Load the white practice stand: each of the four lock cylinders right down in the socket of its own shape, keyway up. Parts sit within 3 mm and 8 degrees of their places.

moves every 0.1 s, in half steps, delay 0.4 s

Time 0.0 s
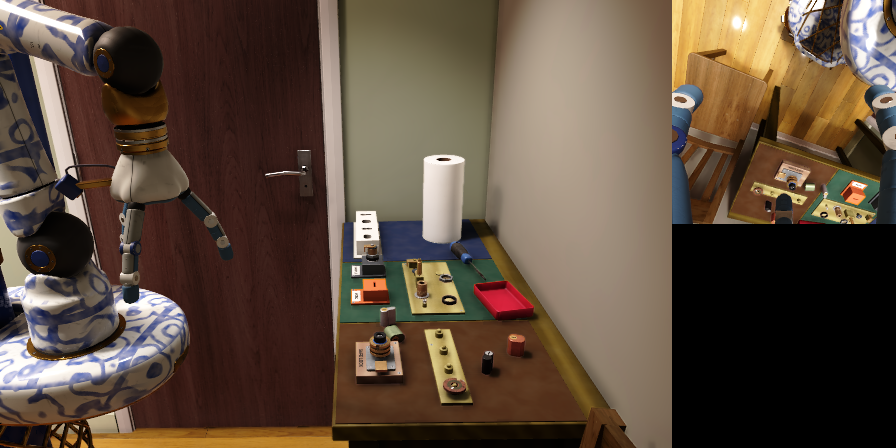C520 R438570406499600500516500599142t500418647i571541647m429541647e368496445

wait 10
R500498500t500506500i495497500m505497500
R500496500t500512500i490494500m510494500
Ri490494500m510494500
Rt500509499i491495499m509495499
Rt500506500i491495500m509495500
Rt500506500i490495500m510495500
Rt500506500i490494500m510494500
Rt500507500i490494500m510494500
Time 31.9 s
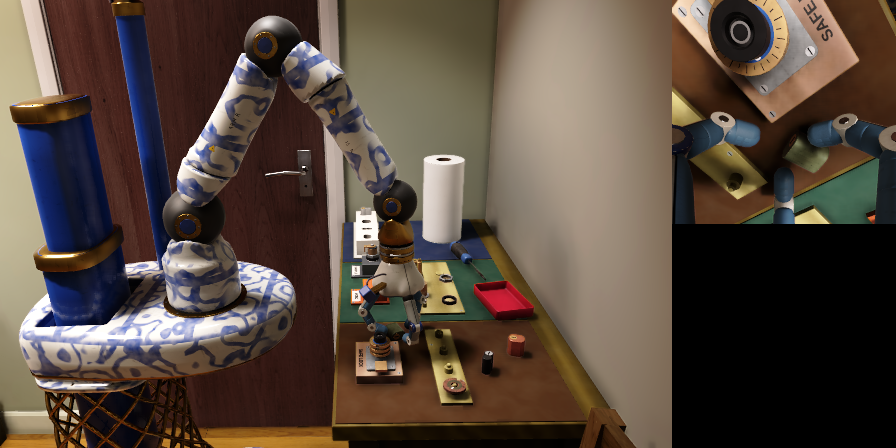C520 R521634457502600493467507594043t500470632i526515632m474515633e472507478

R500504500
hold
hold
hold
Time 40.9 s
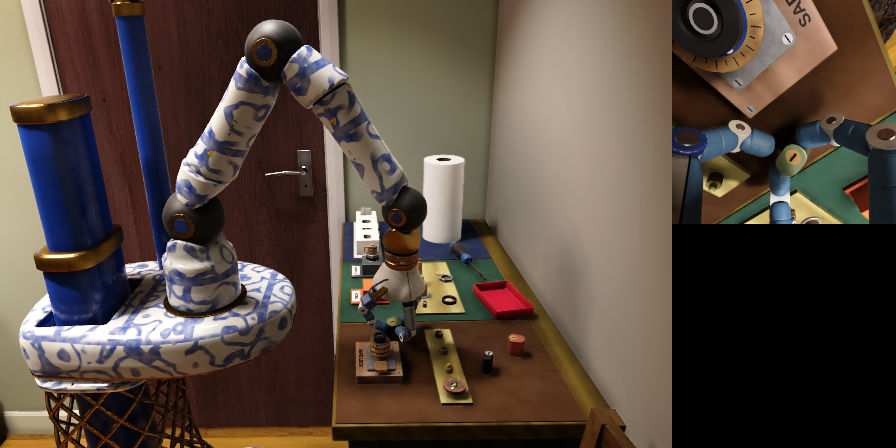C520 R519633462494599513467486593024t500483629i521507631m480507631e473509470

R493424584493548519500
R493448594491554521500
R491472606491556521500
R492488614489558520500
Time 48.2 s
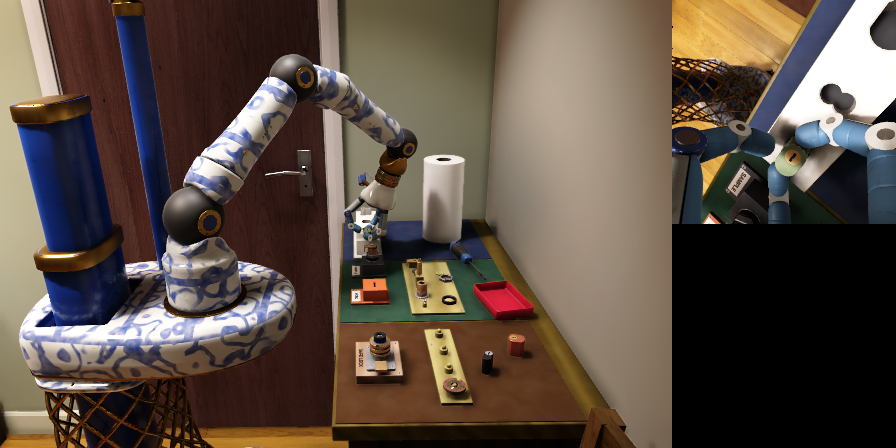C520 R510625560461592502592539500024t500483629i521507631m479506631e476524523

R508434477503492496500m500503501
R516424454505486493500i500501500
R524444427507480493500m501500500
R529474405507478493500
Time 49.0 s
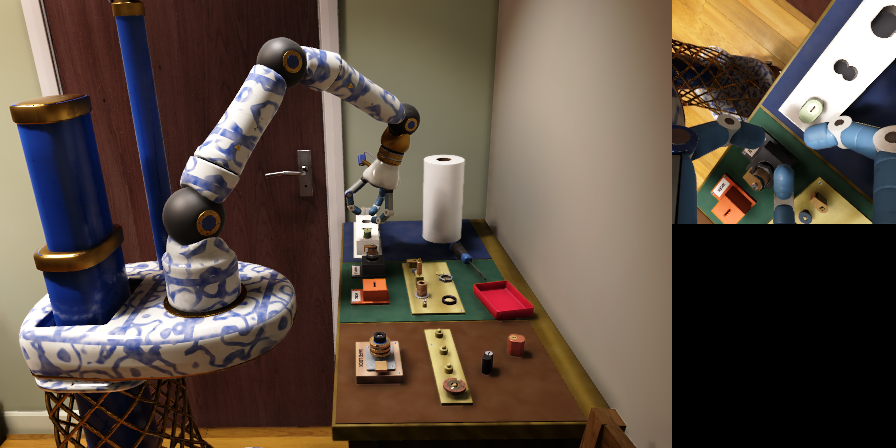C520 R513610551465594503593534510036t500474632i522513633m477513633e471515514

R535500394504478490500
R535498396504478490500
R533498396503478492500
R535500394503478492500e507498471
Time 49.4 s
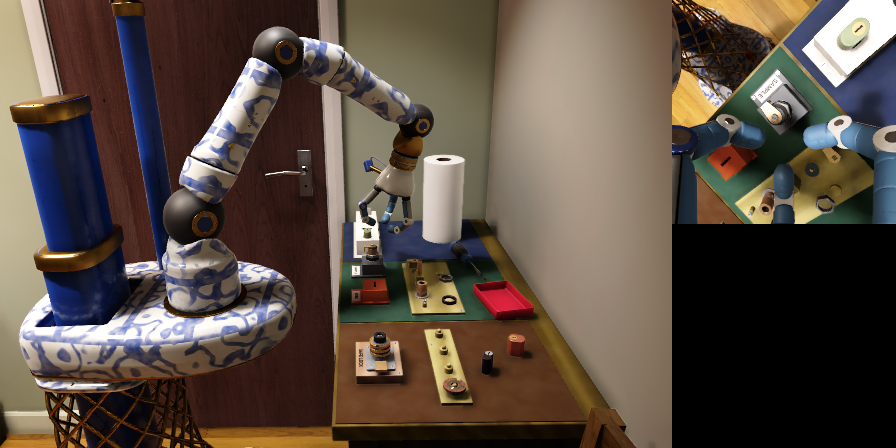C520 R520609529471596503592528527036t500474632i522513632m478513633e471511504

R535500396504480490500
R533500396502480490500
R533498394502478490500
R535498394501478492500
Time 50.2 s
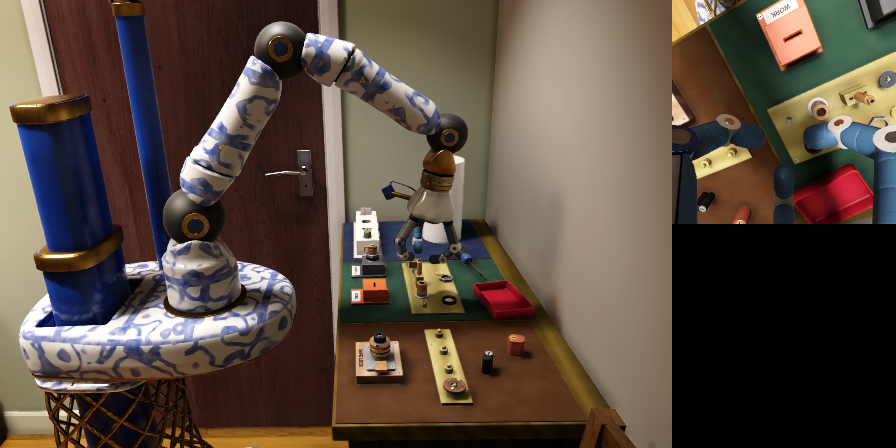C520 R535609485482598502582514556036t500474632i522513632m478513633e475510489

R533500394499478492500
R533502396500478490500
R529514407500478490500
R525524421499478492500
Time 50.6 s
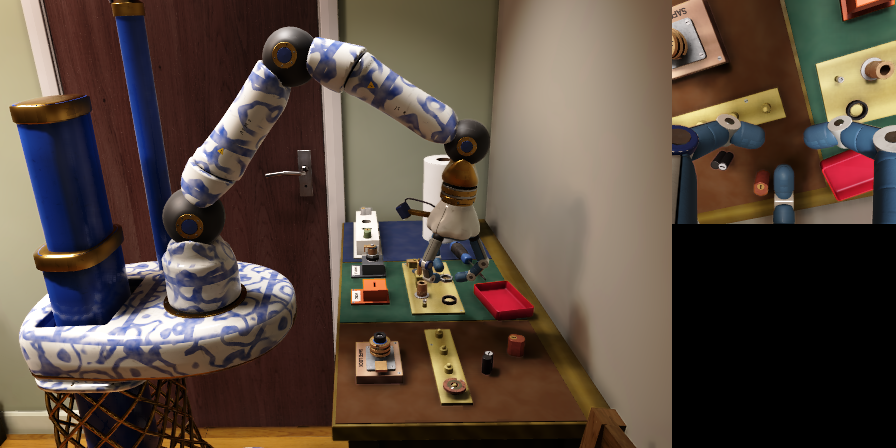C520 R543609463488599502572507569036t500474632i522513632m478513633e479512480

R519528442499478492500
R512524461500478490500
R505514483
R501506494498496498500
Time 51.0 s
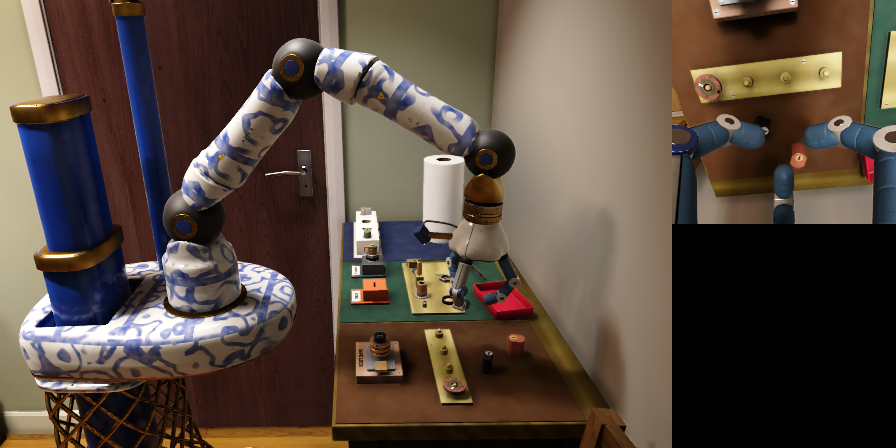C520 R550610441494600501561503580036t500474632i522513632m478513633e484517470

hold
hold
hold
hold
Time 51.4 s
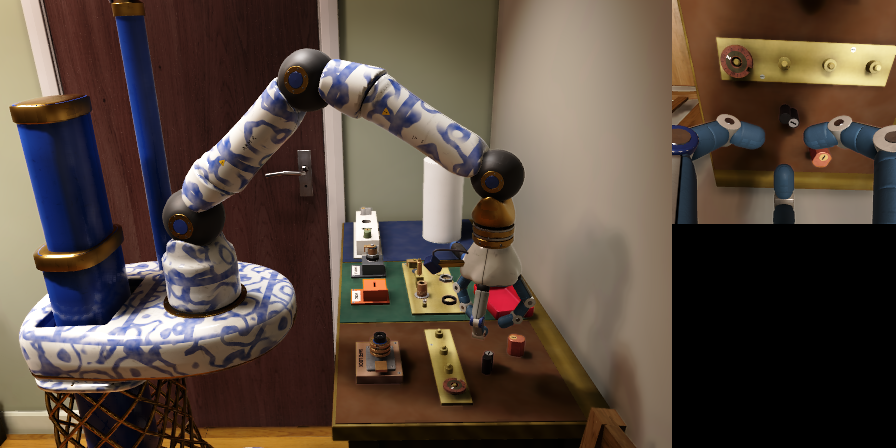C520 R553615432500600501549500587036t500474632i522513632m478513633e486520464

hold
R500500502
hold
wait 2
R502528500t500505500i496497500m504497500e512510504
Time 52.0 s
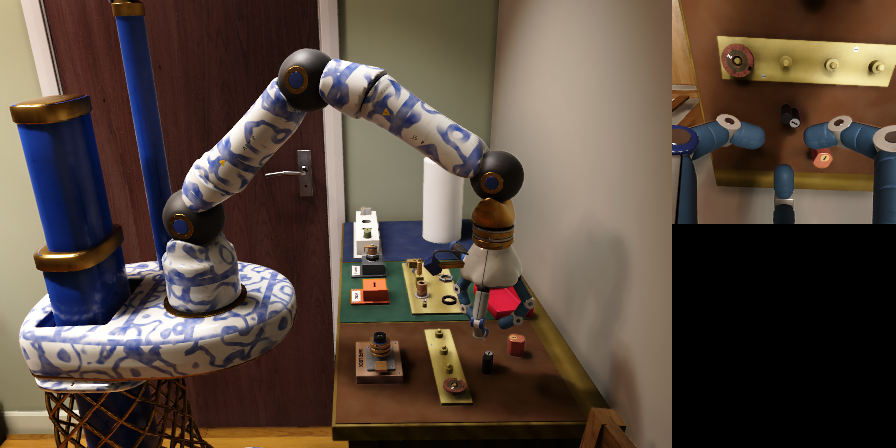C520 R553616432500600500549500587036t500474632i522513632m478513633e486520464

R504556503e522522502
R504566503m504498500e523524498
R502558500500498498500t500501499i498499498m503499498e519522495
R500542500t500500501i499500500m501500500
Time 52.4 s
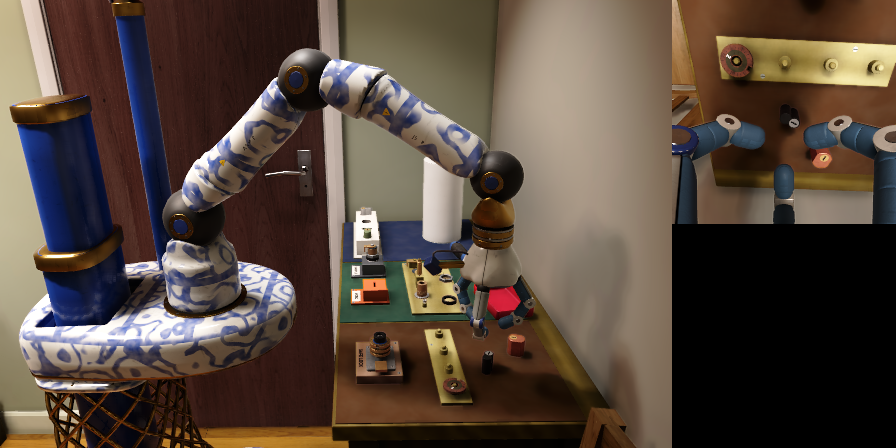C520 R553616432500600500549500587035t500474632i522513632m478513633e486520464

R500530500t500500499i498499499m503499499
R500516500t500502499i495497498m505497498
R500510500t500501500i499500500m501499500
Rt500500501i501501501m498501501
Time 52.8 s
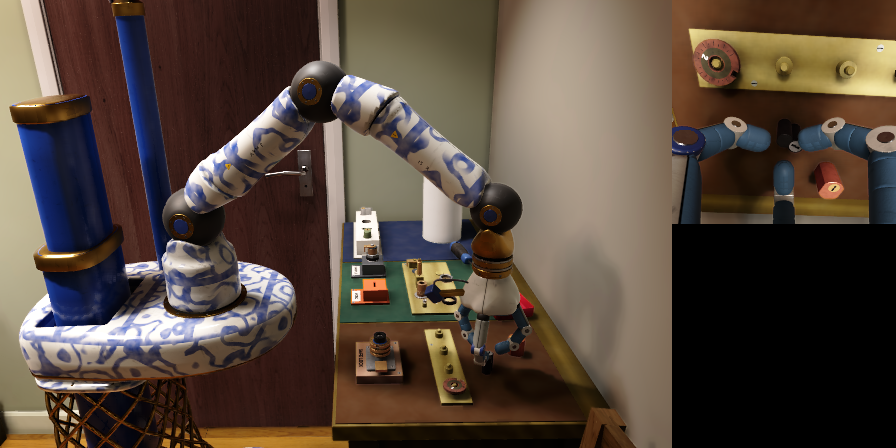C520 R554629433500600500548500588026t500479632i518510632m482510632e491524464

hold
hold
R500500500t500505500i496497500m504498500
R500502500i492495500m504498500
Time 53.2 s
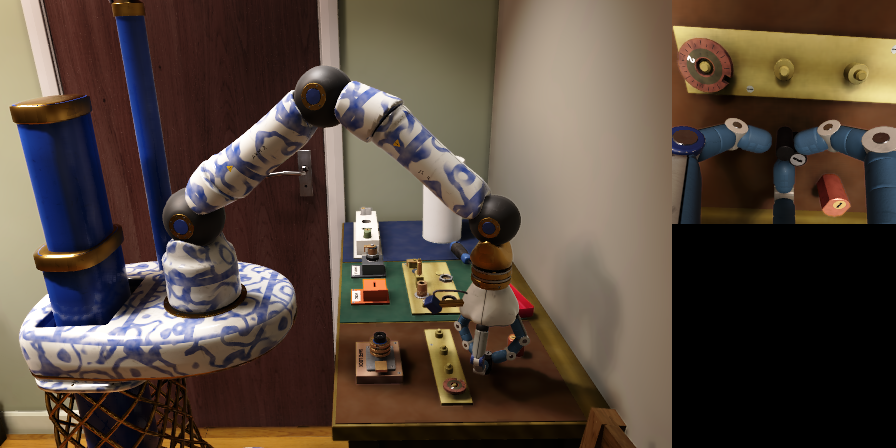C520 R554632433500600500548500588021t500480632i516509631m485509631e492526463

Rt500505500i496498500
Rt500504500i496498500m504498500
Rt500504500i501500500m500500501
Rt500504500m499500500
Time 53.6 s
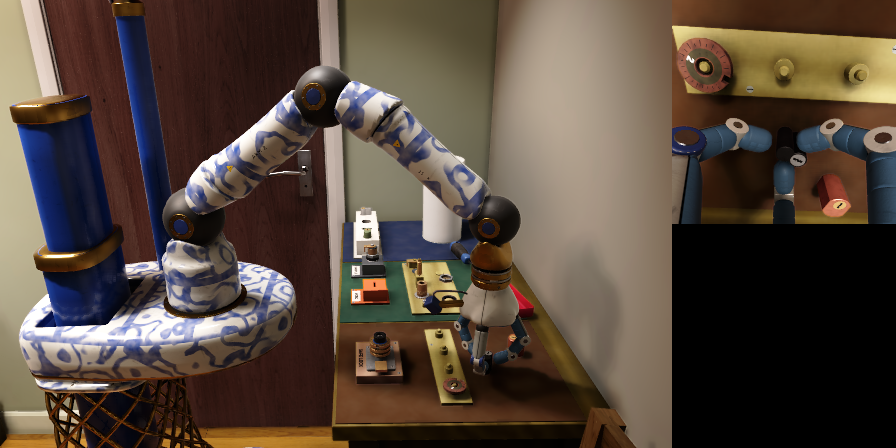C520 R554633433500600500548500588021t500482633i516509632m484509632e492526463

Rt500500499i497499498m503498498
Rt500501498i493497496m506497496
Rt500503496i491495494m509495494
R500498500i491495494m509495494
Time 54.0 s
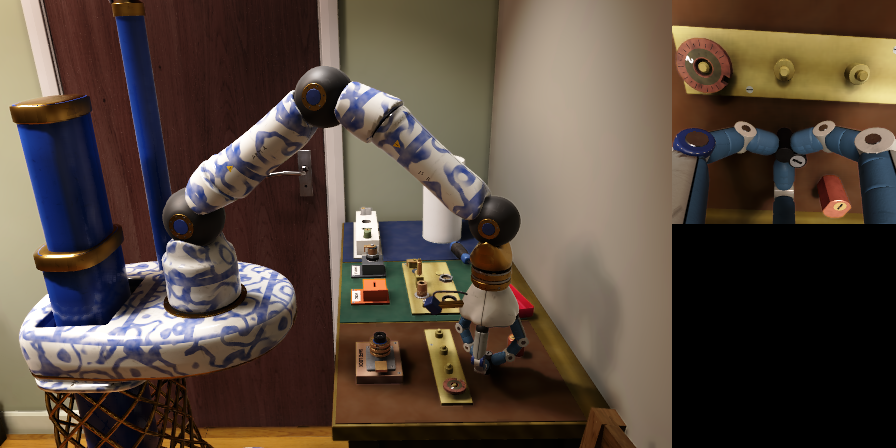C520 R554633433500600500548500588013t500487633i513507633m486508633e492526463

R500496500t500504497
hold
hold
hold
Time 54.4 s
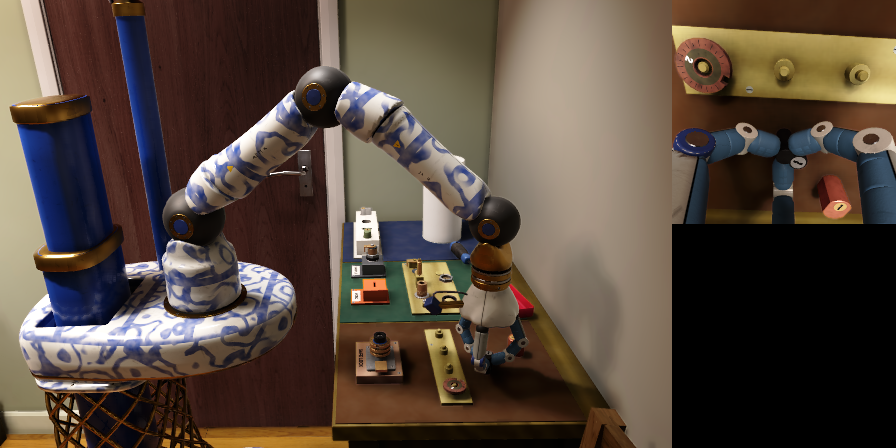C520 R554633433500600500548500588010t500488631i512506631m487506632e492526463

R500474500
R499448504500498500500
R493424521500486500500
R489412541500472502500
R481420566500462502500
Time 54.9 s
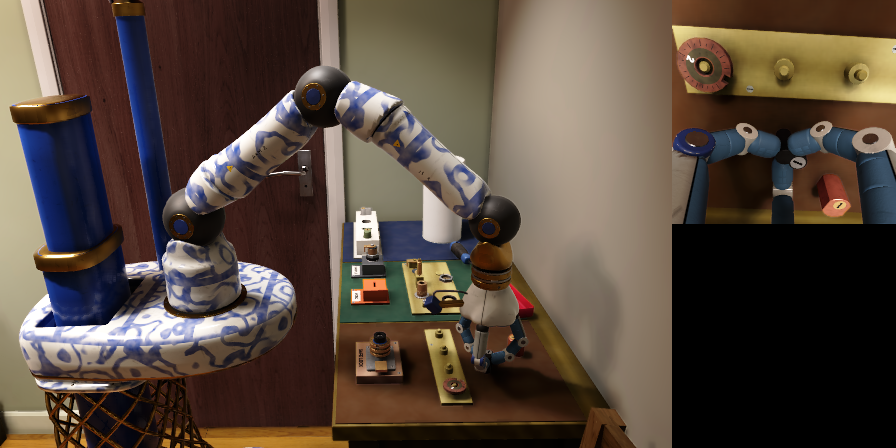C520 R554632433500600500548500588010t500488631i512506631m487506632e492526463

R476440585500460502500
R474466601500460502500
R472486609500460502500
R470498611502460502500
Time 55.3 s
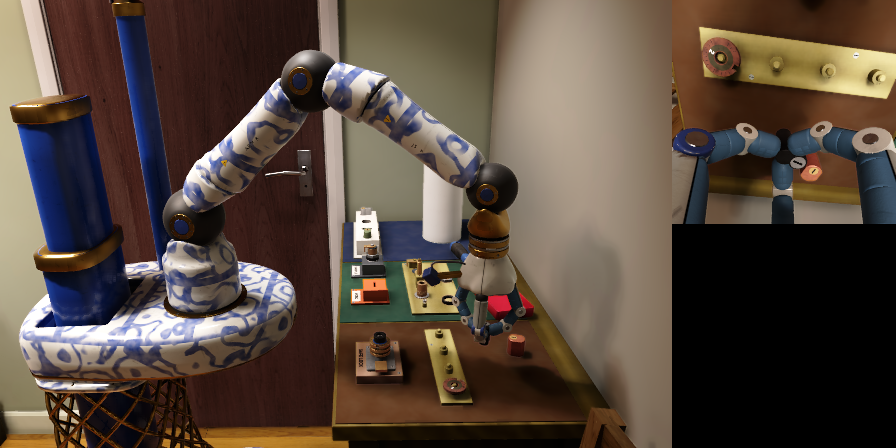C520 R553618437500600500539500592010t500488631i512506631m487506632e486519466

R470500611502460502500
R470500611502460502500
R470500611502462502500
R470498609502462502500
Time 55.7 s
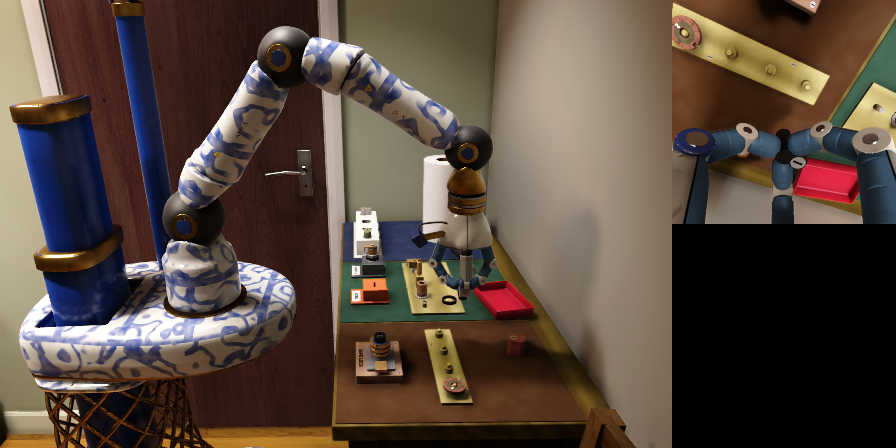C520 R547610457500600499511501599010t500488631i512506631m487506632e477511474

R470498611502460502500
R470498611502460502500
R468500610502462502500
R468500608502462500500e492500535
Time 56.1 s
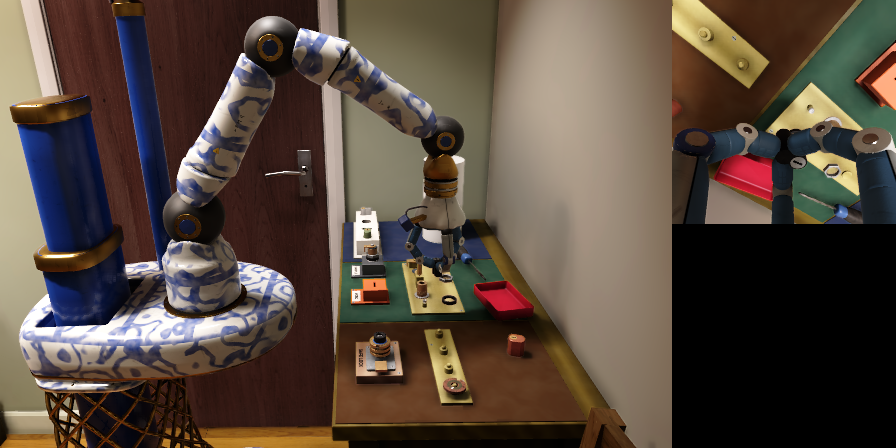C520 R541610480499600499481500598010t500488631i512506631m487506632e471507480

R470498611502460500500
R470498611502460502500t500503498m509498494
R470500609502460502500
R470500609502462502500
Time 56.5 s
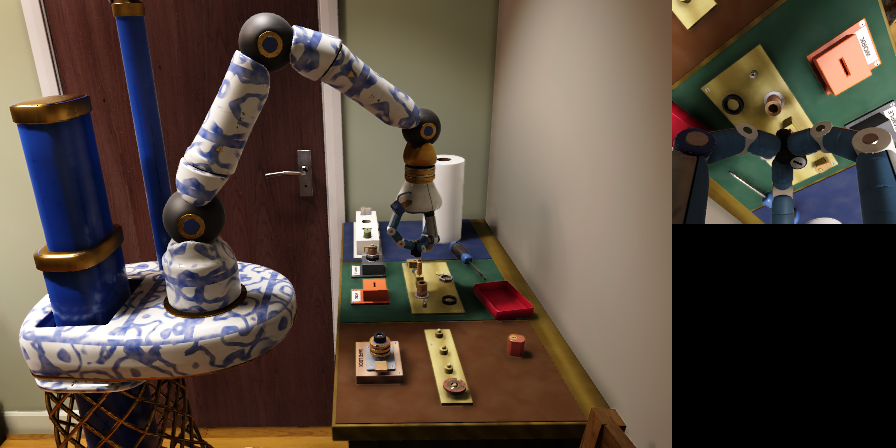C520 R534610504498600499454500589010t500488631i512506631m487506632e468506486

R470498611504462501500m509497495
R468500608504462501500i491497494
R468500608502460500500
R470500609502460502500
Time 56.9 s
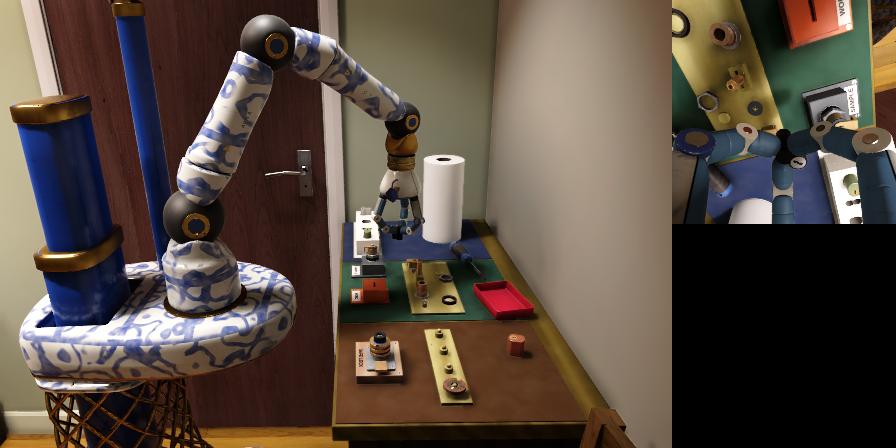C520 R528610527497600499430499572010t500488631i512505631m487506631e468507494

R470504609504460503500
R472518597504460501500
R477534579502462500500
R486540550502462500500
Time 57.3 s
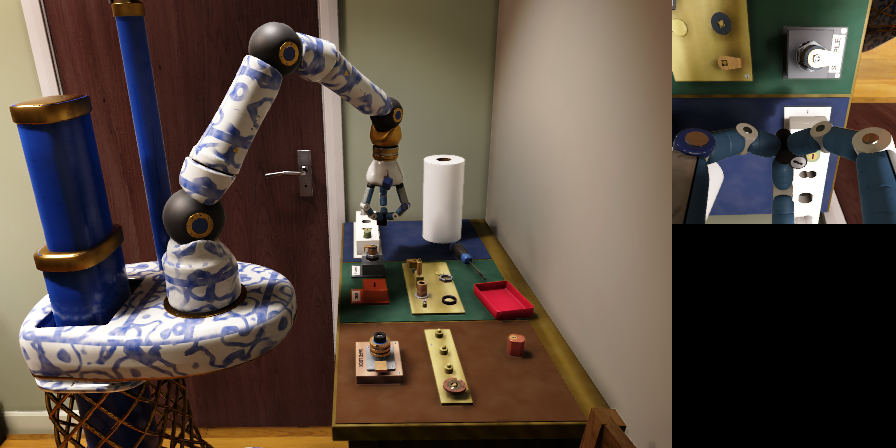C520 R521610550497600499413498549010t500488631i512505631m487506632e471510502

R494538527504464501500
R496522510504476501500t500503499
hold
hold
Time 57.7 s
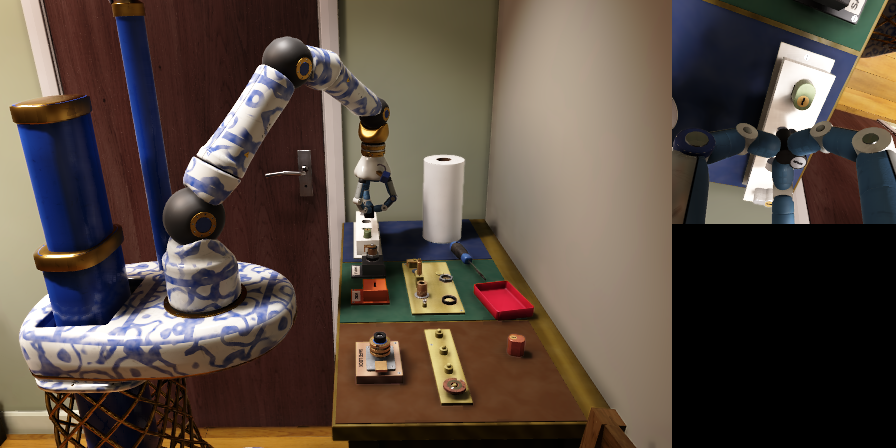C520 R516614570496600499402496522010t500488631i512505631m487506632e475517512

Rt500503498
hold
hold
R500502500
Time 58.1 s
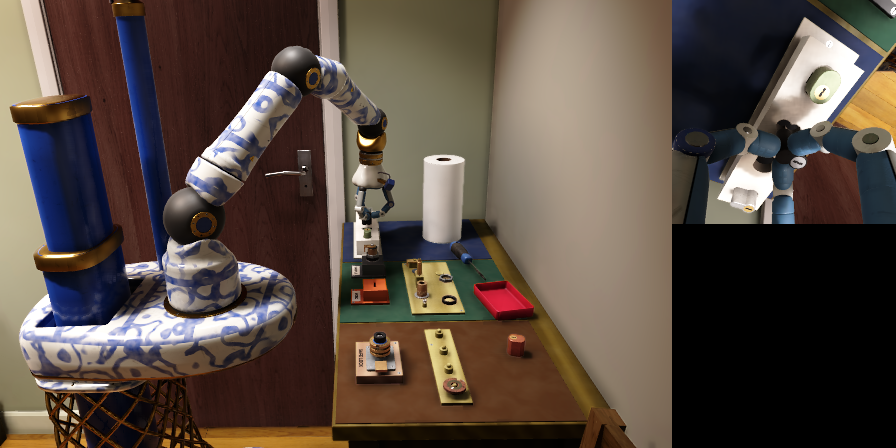C520 R515619574495600499400495504010t500488631i512505631m487506632e478520514

R500506500500502500500
R500510500498502498500
R500510500498502498500
R500510500
R500510498i490497494
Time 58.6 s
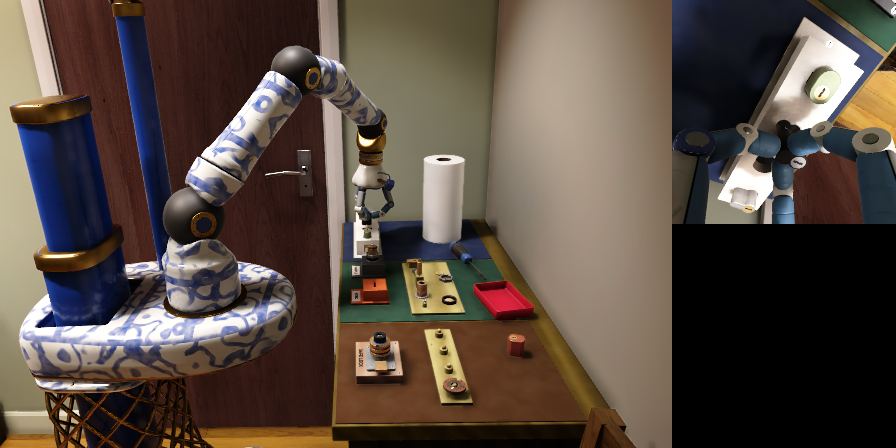C520 R515619574495600500400495504010t500488631i512506631m487506632e478520514

R500510498
R500510498
R500510500
R500510500e497502508
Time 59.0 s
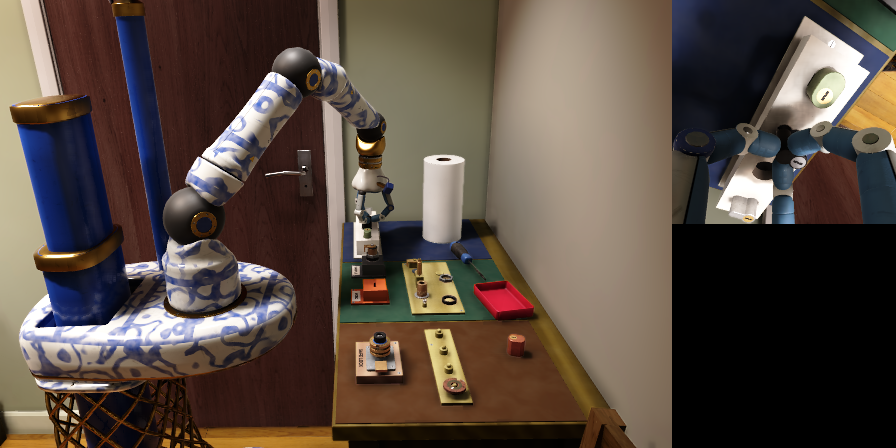C520 R515622574496600499400496505010t500488631i512506631m487506632e478521515

R500510500
R500508500
R500506500
hold
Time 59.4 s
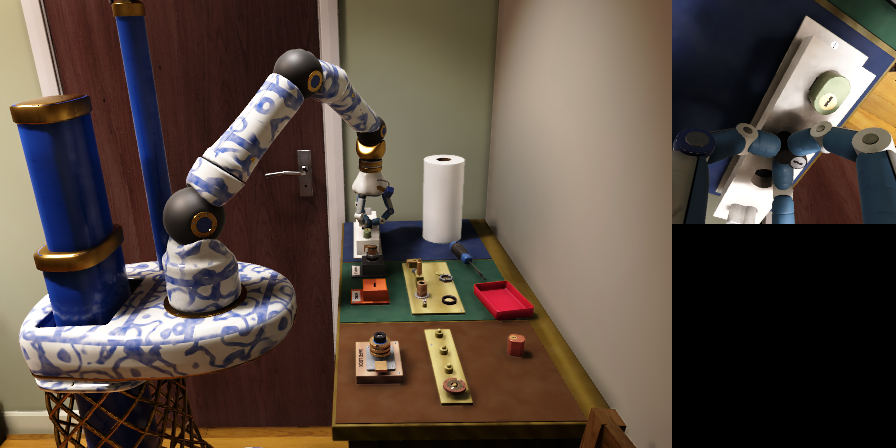C520 R515624574496600499400496505010t500488631i512506631m487506632e479522515

hold
Rt500502499i493498495m507498496
Rt500501500i497499499m502499499
R500498500t500499500i501500500m499500500
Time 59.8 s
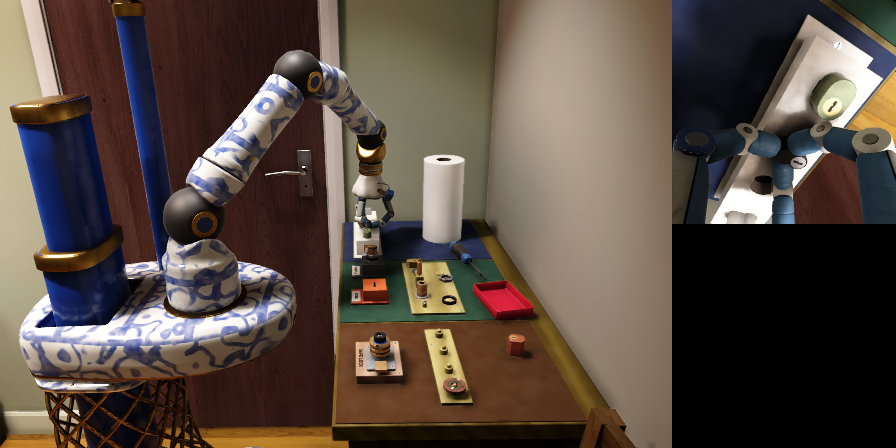C520 R515626574496600499400496505010t500488631i512506631m487506632e479522516

R500492500t500498500i501501500m499501500
R500474500t500498500i502501500m499501500
R503454496500504500500t500497500i502501500m498501500
R510432475500516500500t500494500i505503500m495503500
R520422453500530500500t500488501i509506500m491506500
R532442426500538500500t500484502i513509502m487508502
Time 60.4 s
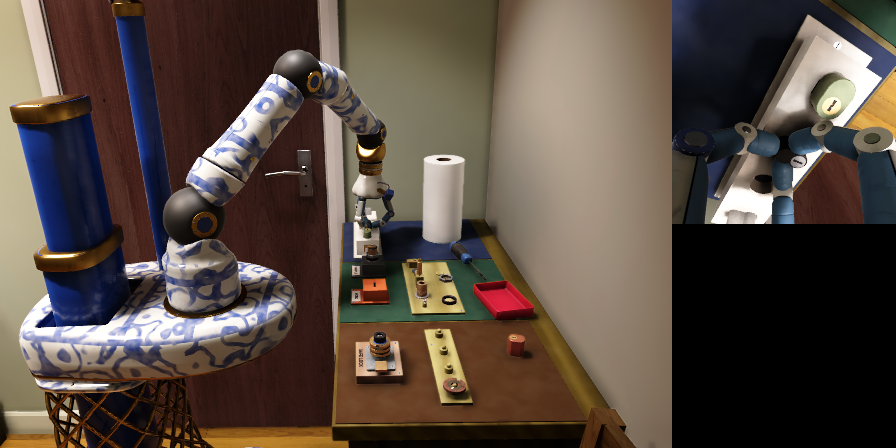C520 R515625574496600499400496505013t500487631i513506632m486507632e479522516

R541474407498538500500m490507502
R545492398498538500500i507505501m493504501
R545496396498540500500
R545498394498540500500
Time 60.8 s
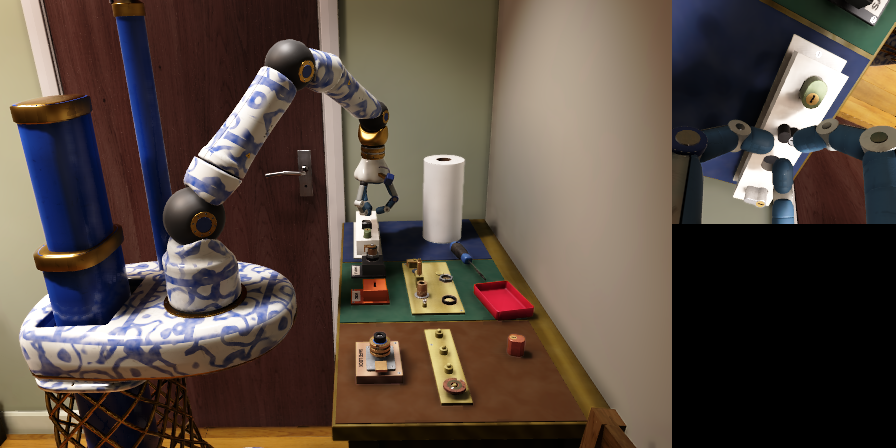C520 R517613569497600500401497517023t500480632i517509632m482509632e475516510

R545500394498540500500
R545500396498540498500
R545500396496538497500
R545500396498538500500
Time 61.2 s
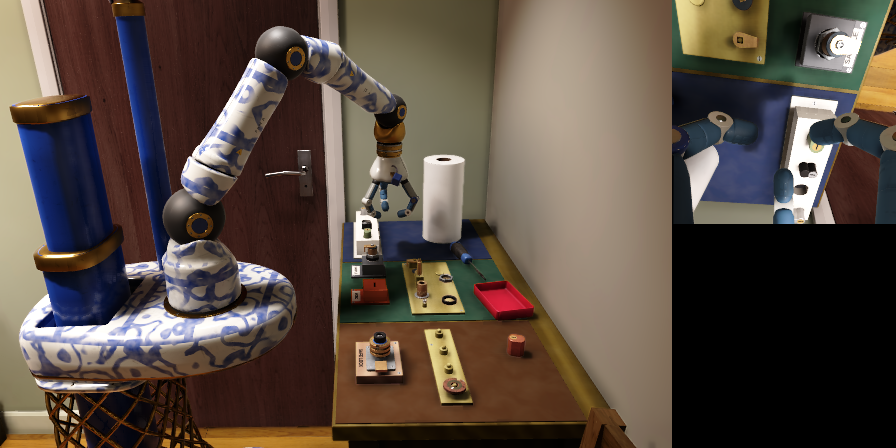C520 R526609549497600500410497544048t500468633i527516633m472516634e473511501

R545500394498540500500
R545500394498540500500
R545498394498540498500e516506478
R545500394498540498500e518510479
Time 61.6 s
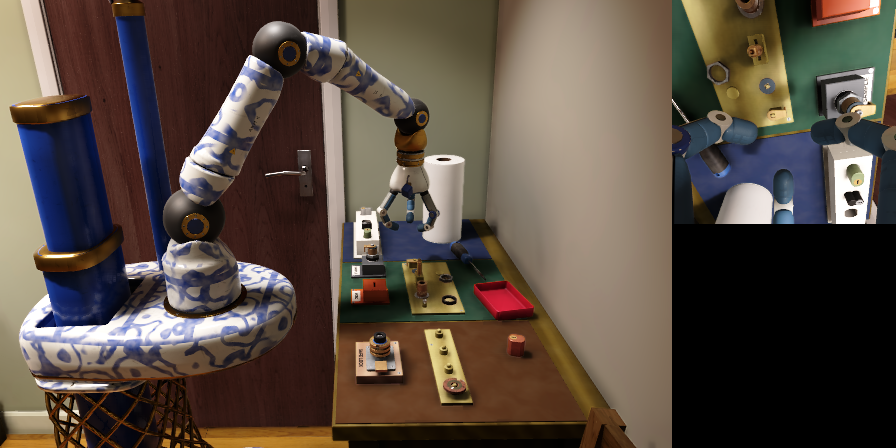C520 R536609527498600500427499568049t500468633i528516633m471516634e473509493

R545500398498538500500e522514475
R545500394498540500500e527518472
R545500396498538498500e529520472
R545500396498538498500
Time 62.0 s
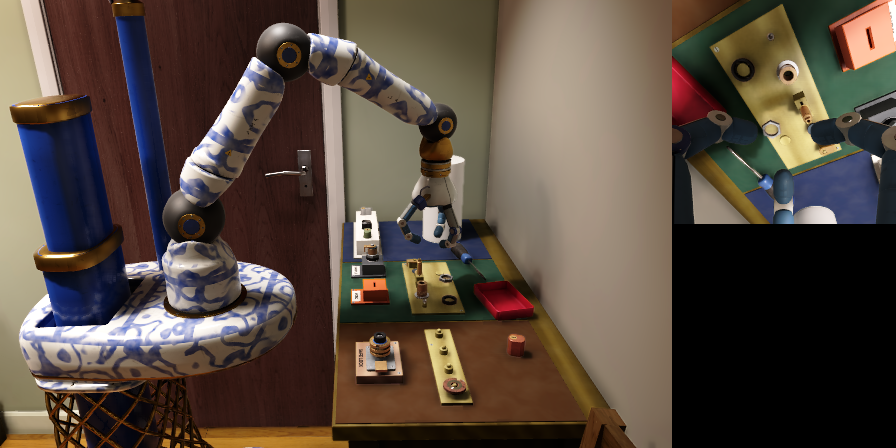C520 R545609504498600500450499587049t500468633i528516633m471516634e476510487

R545500394500540498500
R545500394500540498500
R543502397498540498500
R539514407498538498500
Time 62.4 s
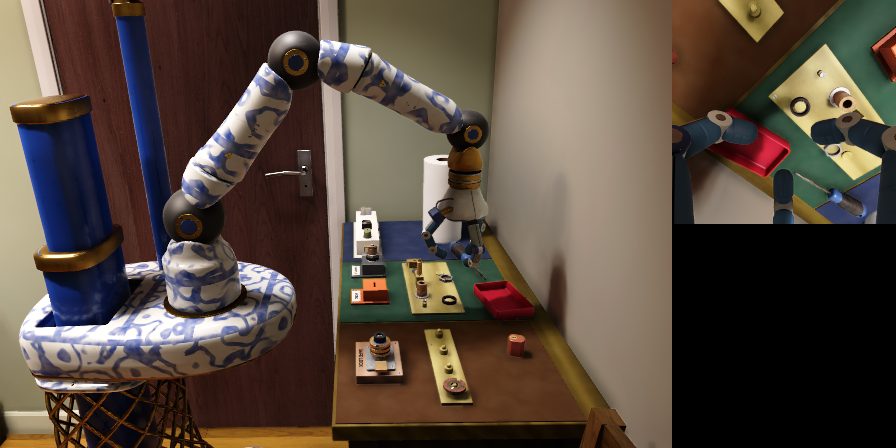C520 R555609482498600500477500597049t500468633i528516633m471516634e481514481

R535524423500538498500
R526528441500540498500
R516524462498536498500
R507514481498522498500
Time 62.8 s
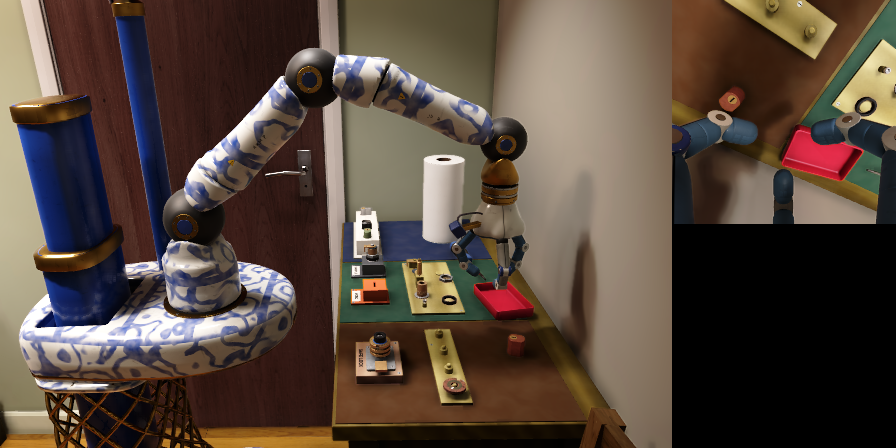C520 R564609460499600500506500600049t500468633i528516633m471516634e489521473

hold
R500500500500502500500
hold
hold
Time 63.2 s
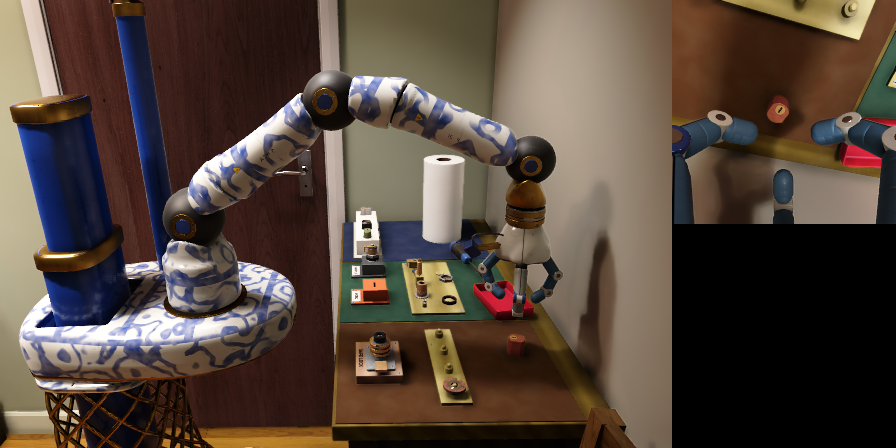C520 R570614447500600500533500594049t500468633i528516633m471516634e495529468

R500528500t500503499i498499499m503499499
R500556502t500505499i496498499m505498499
R500568502
R500560502t500502500i496498500m504498500
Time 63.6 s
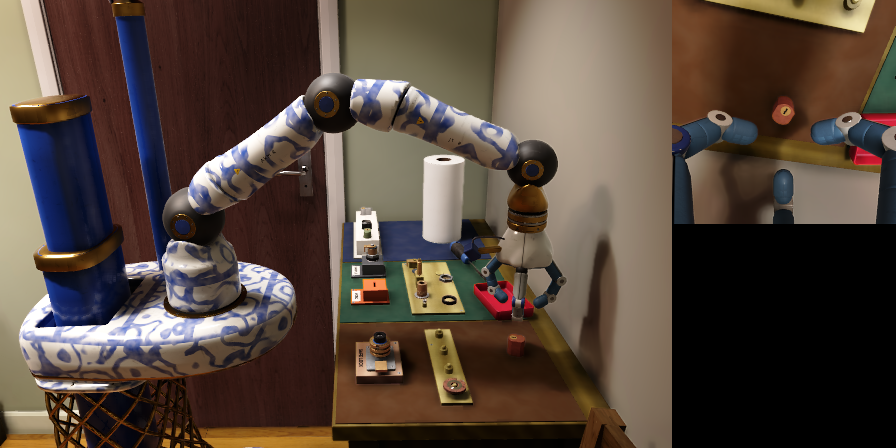C520 R571615446500600500537500593049t500468633i528516633m471516634e496530468

R498544500t500502500
R498530500
R500518500
R500510500
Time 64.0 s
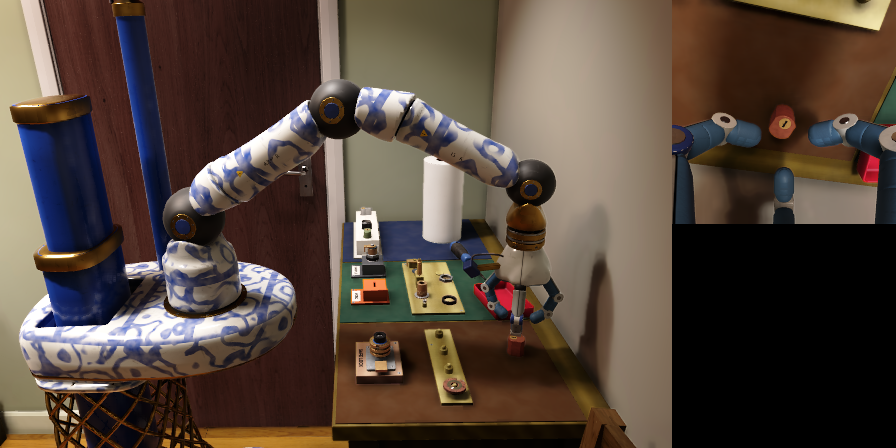C520 R571624446500600500537500593041t500472633i525515632m475515633e498533467

hold
hold
hold
R500500500t500505500i495497500m505497500
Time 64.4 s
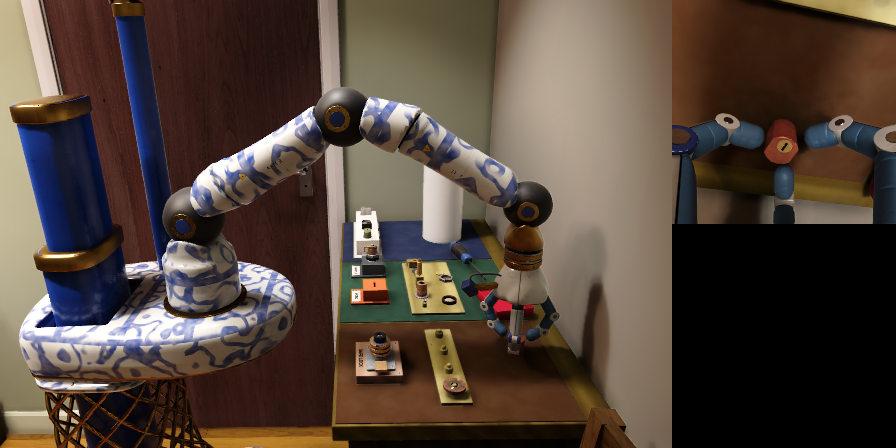C520 R570632447500600500537500593037t500474633i523514633m477513633e500535467

R500502500t500510500i490494500m510494500
Rt500511500i490494500m511494500
Rt500510500i490494500m510494500
Rt500498499i499499498m502498498
Rt500500496i495497494m505496494
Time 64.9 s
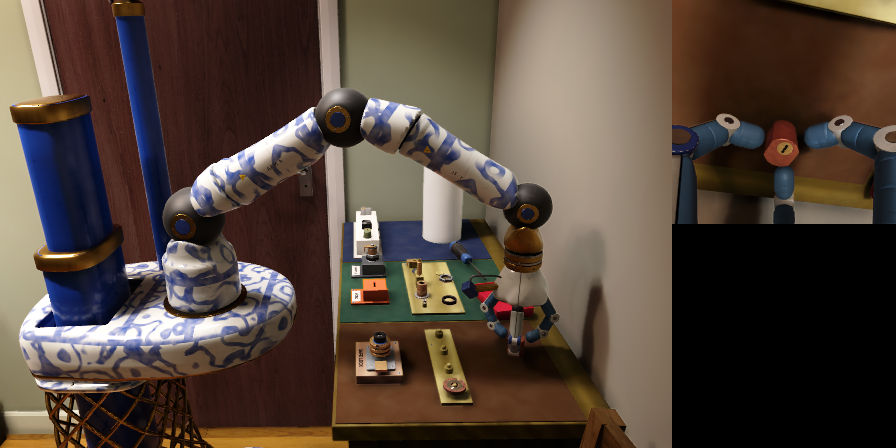C520 R570632446500600500537500593035t500474633i522513633m478513633e500535467

Rt500503495i492495492m509494491
Rt500505496
R500494500i493497496m508496495
R500474500
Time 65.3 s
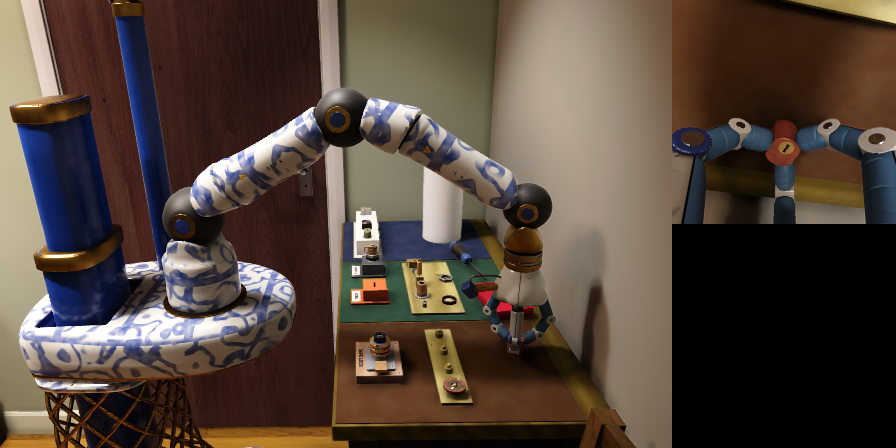C520 R570632446500600500537500593021t500481634i516510635m484510635e500535467

R499450504500502500500m507496495
R491426517500508500500
R486412534500516500500e470452534
R477416557500520500500e464448545
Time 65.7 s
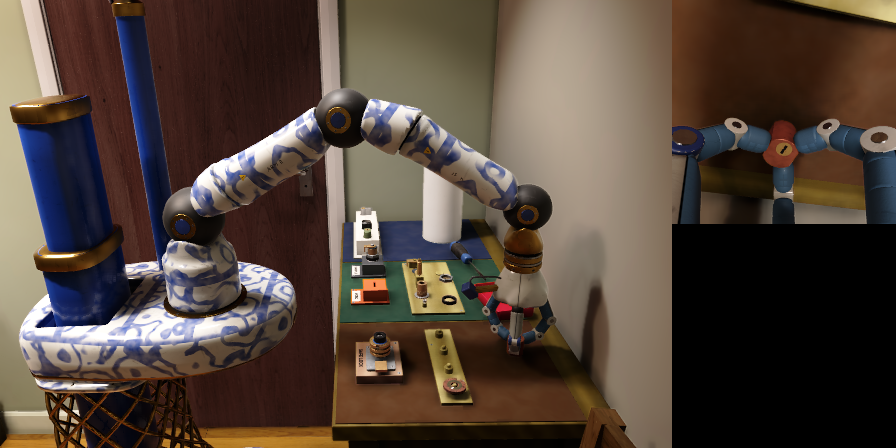C520 R570633446500600500537500593021t500480632i516508632m484508632e500536467

R469432578500522500500
R463460589500522502500
R462482599502522502500
R461496603502522500500
